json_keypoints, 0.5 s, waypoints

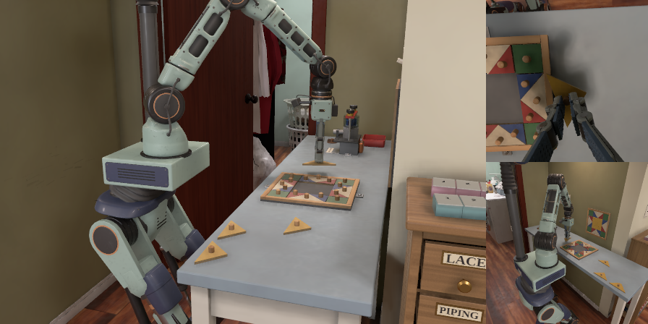R 435 273 73, 0 0 -100, -21 98 0, 12. Base. Camera 668 -1214 461, -30 92 -27, 95 31 0
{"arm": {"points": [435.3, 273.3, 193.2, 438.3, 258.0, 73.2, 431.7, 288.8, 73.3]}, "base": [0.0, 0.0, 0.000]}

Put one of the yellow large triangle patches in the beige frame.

{"arm": {"points": [456.2, 201.7, 192.8, 463.6, 194.0, 72.9, 449.1, 207.8, 72.8]}}
